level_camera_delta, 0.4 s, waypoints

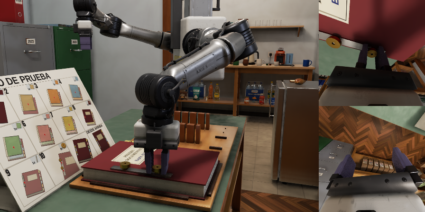R -306 9 1306, 0 100 0, 15 0 -99, 94. L -5 270 650, 0 100 0, 99 0 -16, 22. Base. Camera 340, 0 20 98, 100 0 0

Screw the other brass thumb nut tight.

R500500500 L500500500500612500478 B500500500
